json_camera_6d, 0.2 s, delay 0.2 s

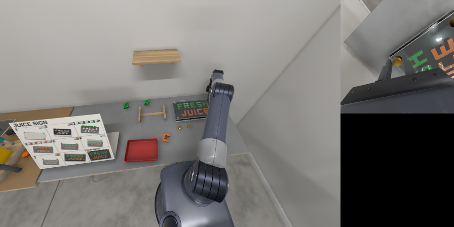R 333 -134 980, 0 62 79, -21 77 -60, 32. Base. Head -8 52. Camera 749, 0 -61 -79
{"arm": {"position": [0.333, -0.134, 0.980], "rotation": [0.977, 0.168, -0.132, -0.214, 0.770, -0.601], "gripper": 0.032}, "base": [0.000, 0.000, 0.000], "head": [-0.139, 0.909]}

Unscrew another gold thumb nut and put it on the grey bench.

{"arm": {"position": [0.333, -0.134, 0.980], "rotation": [0.443, 0.707, -0.552, -0.897, 0.348, -0.274], "gripper": 0.032}, "base": [0.000, 0.000, 0.000], "head": [-0.138, 0.909]}
